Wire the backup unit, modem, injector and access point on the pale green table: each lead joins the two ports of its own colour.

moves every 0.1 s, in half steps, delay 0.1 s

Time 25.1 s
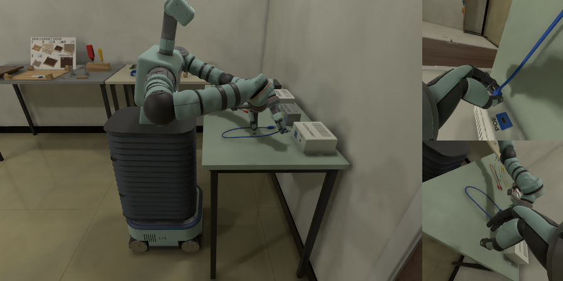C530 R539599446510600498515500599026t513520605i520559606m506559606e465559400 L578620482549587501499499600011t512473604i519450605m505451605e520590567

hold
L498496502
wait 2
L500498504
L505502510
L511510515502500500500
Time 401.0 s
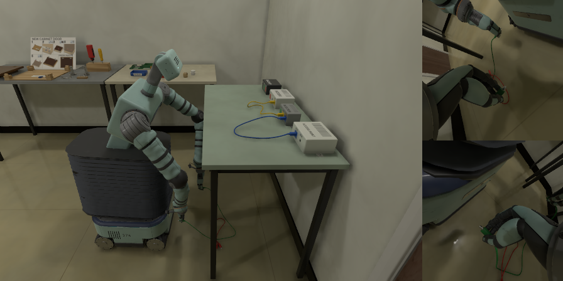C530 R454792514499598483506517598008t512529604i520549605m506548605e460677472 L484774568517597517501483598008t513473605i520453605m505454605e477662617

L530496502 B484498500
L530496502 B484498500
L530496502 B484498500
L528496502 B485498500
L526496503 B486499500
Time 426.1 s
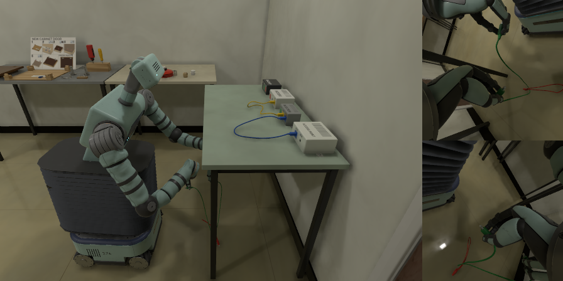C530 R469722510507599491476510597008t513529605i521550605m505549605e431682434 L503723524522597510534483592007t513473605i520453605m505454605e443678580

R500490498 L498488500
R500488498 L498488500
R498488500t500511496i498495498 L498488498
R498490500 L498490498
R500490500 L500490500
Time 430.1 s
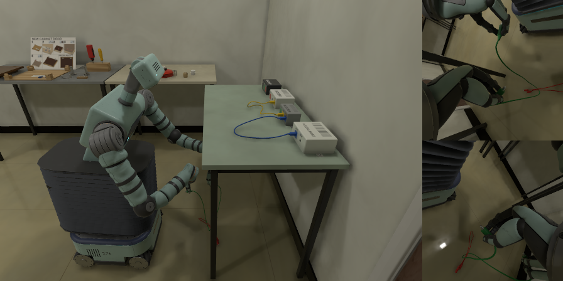C530 R468730511508599491477511597008t512529604i520550605m505549605e429683435 L502731525522597510534483592007t513473605i520453605m505454605e441679579

R498516500 L496514500
R498510500 L498510502
R498506500 L498504500
L498502500
R500502500 L500502500
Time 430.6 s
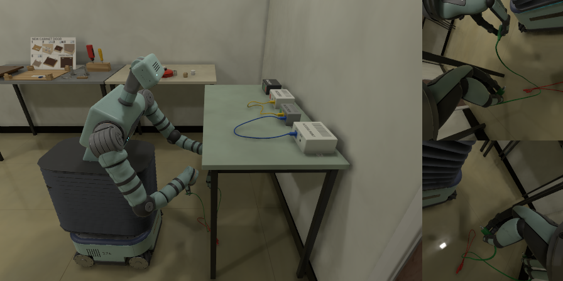C530 R468734511508599491477511597008t512529604i520550605m505549605e428684436 L502735525522597510534483592007t513473605i520453605m505454605e441680578

R500506498 L500506498
R498510498 L498510498
R498514498e492506508 L498514498
R498518498 L498516498
R498518498 L500516498
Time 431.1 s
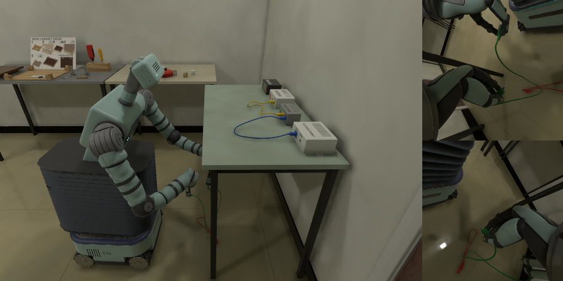C530 R468738510508599491477511597008t512529604i520550605m505549605e427685436 L502739525522597510534483592007t513473605i520453605m505454605e440680577

R500518498 L500518498
R500518498 L498518498
R498518496 L498516496
R498516498 L498514498
R500514498i500496499m500494497 L498514498
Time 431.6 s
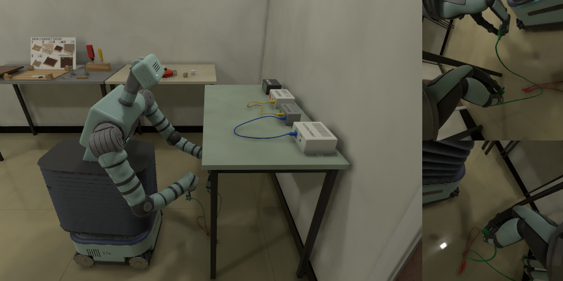C530 R468744510508599491477511597008t512529604i520550605m505549605e426685438 L502744524522597510534483592007t513473605i520453605m505454605e441681575

R500508498 L498510498
R500502498
R498500500 L498498500
hold
hold
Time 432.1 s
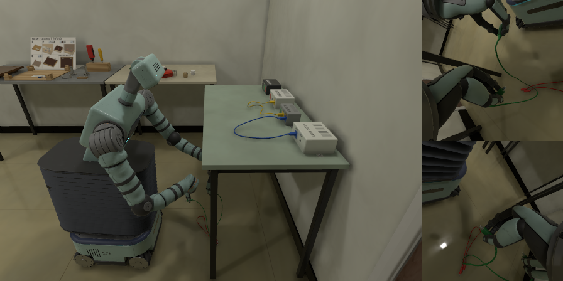C530 R468746510508599491477511597008t512529604i520550605m505549605e425685438 L502747524522597510534483592007t513473605i520453605m505454605e441681574

hold
R500496500
hold
R500496498 L500496498
R502496494 L504496494
R507496490 L505498490
R509498487 L507498488500502500500
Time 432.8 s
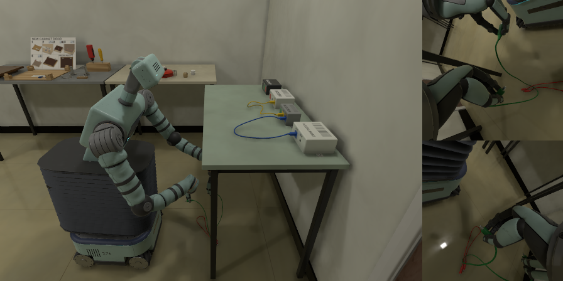C530 R468746509508599491477511597008t512529604i520550605m505549605e425685438 L502747523522597510534483592007t513473605i520453605m505454605e441680573

R511498485 L511496485
R511498483500498500500 L511496483
R511498483 L511496483
R509498487 L507498486
R506498492 L505496490
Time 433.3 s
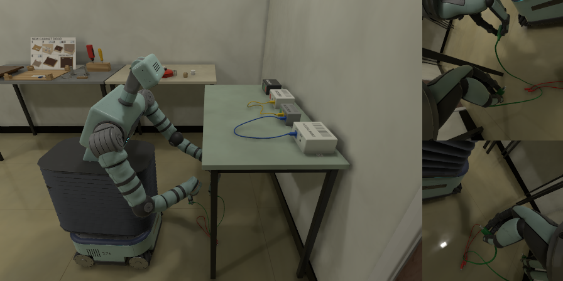C530 R472747505508599491476511597008t512529604i520550605m505549605e427684436 L505747519522597510535483592007t513473605i520453605m505454605e445678568

R502498494 L504496496
R500496496t502511496m499493497 L500496498
hold
R500496500
hold
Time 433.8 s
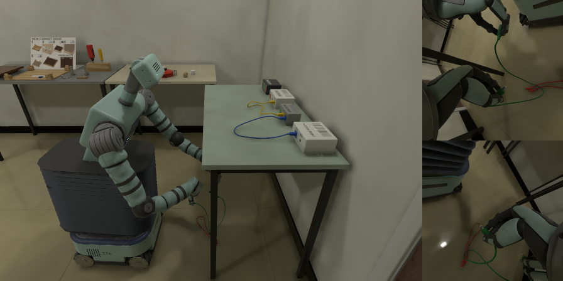C530 R472747504508599491476511597007t513529604i520550605m505549605e428684435 L506747518522597510535483592007t513473605i520453605m505454605e447678567

hold
R498494500 L500494500
R498492500 L500490500
R498488500 L498486500
R498484500 L498482500
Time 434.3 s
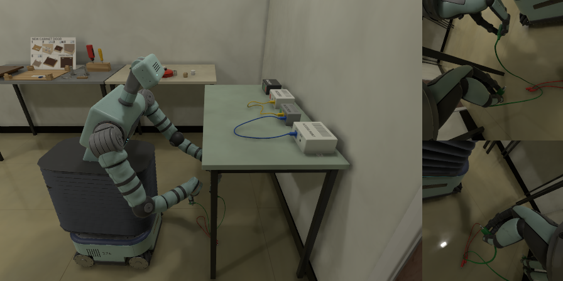C530 R472746504508599491477511597007t513529604i520550605m505549605e428684435 L506747518522597510535483592007t513473605i520453605m505454605e447678567

R500480500 L498480502
R500478500 L498478502
R498478500 L498478502
R498478500 L498478500
R500480500 L498478500
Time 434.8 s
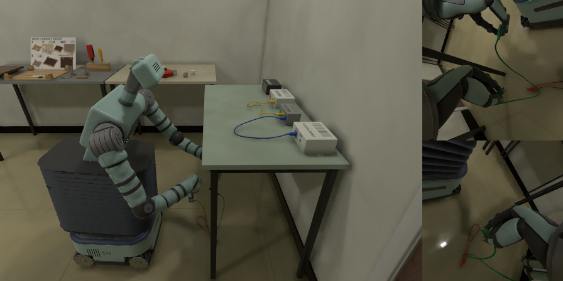C530 R472741504508599491476511597007t513529604i520550605m505549605e428684433 L506742518522597510535483592007t513473605i520453605m505454605e446678569

R500482500 L498480500
R498486500 L498484500
R498490500502500500500 L498490500
hold
hold
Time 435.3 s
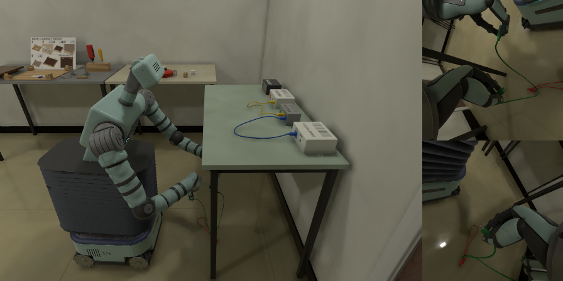C530 R472738504508599492476510597007t513529604i520550605m505549605e429683432 L506739518522597510535483592007t513473605i520453605m505454605e446678570

hold
R498496502 L498494502
R498494502 L498492502
R496490504 L496490504
R494488506 L492488506e494502498
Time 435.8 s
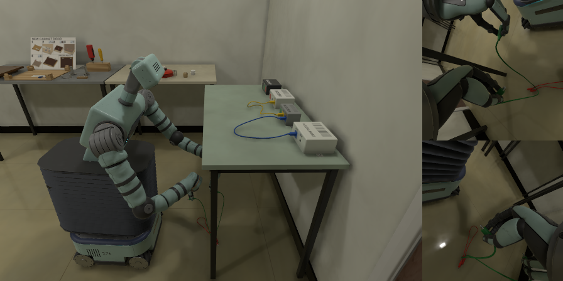C530 R472738504508599492476510597007t513529604i520550605m505549605e429683432 L506738518522597510535483592007t513473605i520453605m505454605e446678571

R492486506 L492486508
R492484506498500500500 L492484508
R492486508t500510497i499495499 L492484508
R492486508 L492486506500498500500
R492484508 L492486506
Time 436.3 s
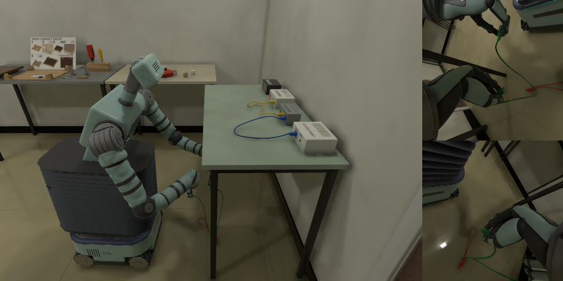C530 R471735506507599491477511597008t512529604i520550606m505549605e429683433 L504735520522597510535483592007t513473605i520453605m505454605e444679573

R492484506 L492484508
R492486506 L492486508
R494488506 L492488506
R496490506 L494490504
R496492502 L496492502
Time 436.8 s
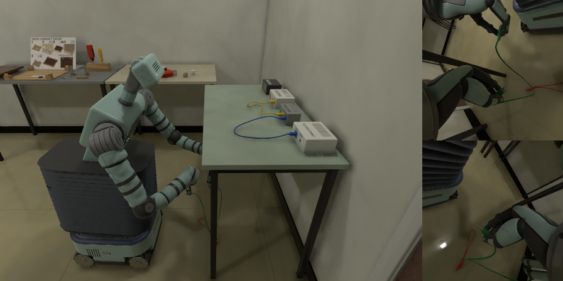C530 R469732508508599491477511597008t512529604i520549606m505548605e429683433 L503732522522597510534483592007t513473605i520453605m505454605e442680575

L498494502
hold
hold
hold
R498496500 L498494500
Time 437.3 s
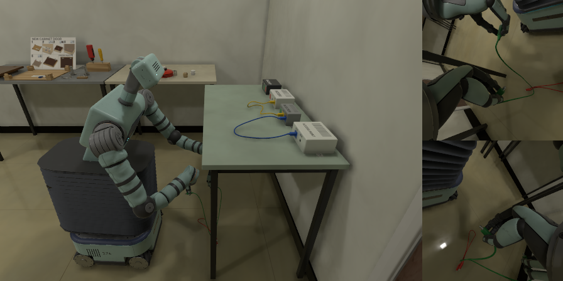C530 R469731508508599491477511597008t512529604i520549606m505548605e429683433 L503732522522597510534483592007t513473605i520453605m505454605e442680576

R498494502 L498492500
R498490502 L496490500
R496486500 L496486500
R496484500500502500500 L496484502
R496484502e498502504 L496484502
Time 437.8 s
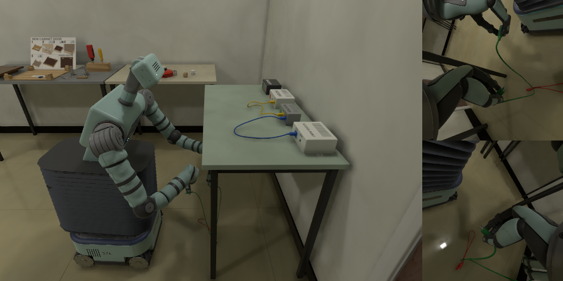C530 R468730508508599491477511597008t512529604i520549606m505548605e429683433 L502730522522597510534483592007t513473605i520453605m505454605e442680577

R496484502 L494484502
R494484502 L494484502
R494484502 L496484502
R496486502 L496486502500502502500
R498490502 L496490500
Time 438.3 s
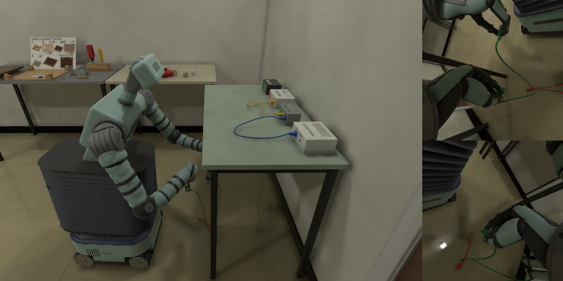C530 R467726509507599491477511597008t512529604i520549606m505548605e429683433 L501726523522597510534483592007t513473605i520453605m505454605e441680578

R498492500 L498492500500500500500
hold
hold
hold
R498500500500502500500 L498498500
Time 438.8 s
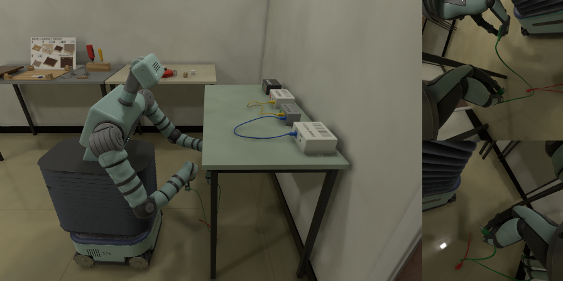C530 R467725509507599491477511597008t512529604i520549606m505548605e430683433 L501726523522597510535483592007t513473605i520453605m505454605e442679579

R500504498500504500500 L498500502
R500510494500508502500 L498504502
R500514492498512502500 L498508504498500498500
R502518492498514502500 L498512506496498498500
R502520492500514504500i499495498m500494498 L498512506496498500500
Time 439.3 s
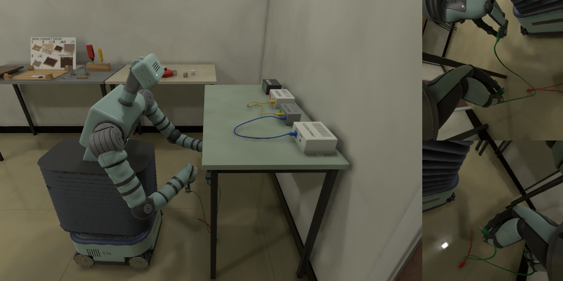C530 R467728508505599490484511598008t512529604i520549606m505548605e428683432 L501728524522597509534484593007t513473605i520453605m505454605e441680579

R501522490500514504500 L498512504496498500500
R503522490500514502500 L498512504
R501522490500516502500 L498512506498500498500
R501520490500516502500 L498512506496500498500
R501520490500514502500 L496512506
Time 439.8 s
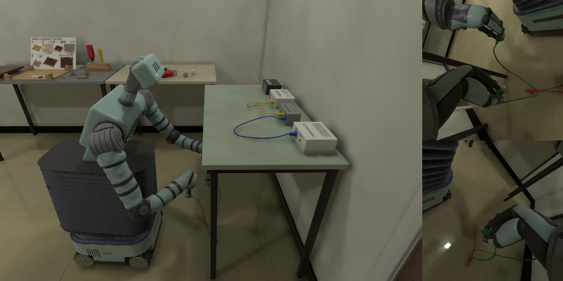C530 R468735505500599490498510599008t512529604i520549605m505548606e424685432 L501732525522597506533487593007t513473605i520453605m505454605e439681579

R502522492500514504500 L498512506496498500500
R502522492500516504500 L498512506
R501520490500516502500 L498512504498498498500
R501518490500514502500 L498512504496498498500
R502516492500512502500 L496510504
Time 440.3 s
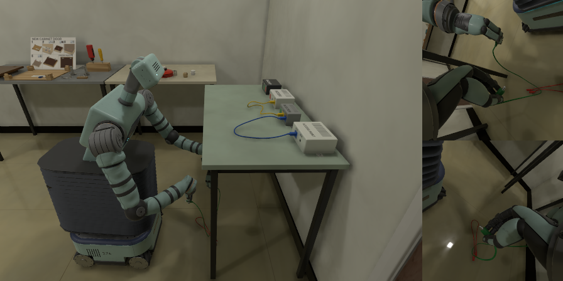C530 R469742503495599490512510599008t512529604i520549605m505548606e420686432 L501737527523597503532489594007t513473605i520453605m505454605e437681580

R502510496500508502500 L498506504
R500506498500506502500
L498498502
L498498500
hold
